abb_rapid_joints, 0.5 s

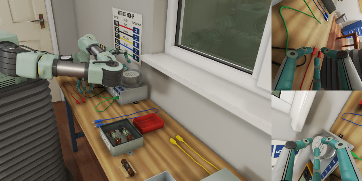R joints 76 48 -71 128 84 -140 -39, 566 -300 989, 73 -37 -57, -51 26 -82, 28, tips 0 -22 146, 19 11 147, -19 11 147. L joints 58 13 -65 77 -102 96 -107, 425 -96 819, -49 -64 -59, -41 -43 81, 28, tips 0 22 147, 19 -11 146, -19 -11 146. Torso joints 298. Base. Camera -237 -1085 1397, 67 59 -45, 67 -75 0
T_ROB_R: MoveAbsJ [75.6,48.0,-70.6,127.6,83.9,-140.1,-38.5], vmax, fine, tool0;
T_ROB_R: g_MoveTo 27.9;
T_ROB_R: Set_thumb [0.0,-22.0,146.3];
T_ROB_R: Set_index [18.9,11.2,147.0];
T_ROB_R: Set_middle [-18.9,10.9,146.9];
T_ROB_L: MoveAbsJ [58.2,12.7,-65.2,76.7,-102.1,96.0,-106.6], vmax, fine, tool0;
T_ROB_L: g_MoveTo 28.2;
T_ROB_L: Set_thumb [0.0,22.0,146.8];
T_ROB_L: Set_index [19.3,-10.8,146.4];
T_ROB_L: Set_middle [-19.3,-10.8,146.4];
Set_torso [298.4];
Set_base [0.0,0.0,0.0];

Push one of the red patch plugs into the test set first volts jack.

T_ROB_R: MoveAbsJ [75.6,48.1,-70.6,127.6,83.8,-140.0,-38.6], vmax, fine, tool0;
T_ROB_R: Set_thumb [0.0,-22.1,146.3];
T_ROB_R: Set_index [18.8,11.3,147.0];
T_ROB_R: Set_middle [-18.8,10.8,147.0];
T_ROB_L: MoveAbsJ [59.6,10.2,-67.3,71.7,-101.4,98.5,-108.4], vmax, fine, tool0;
T_ROB_L: Set_thumb [0.0,22.2,147.1];
T_ROB_L: Set_index [19.5,-10.6,146.9];
T_ROB_L: Set_middle [-19.5,-10.6,147.0];
Set_base [0.0,-0.2,0.0];
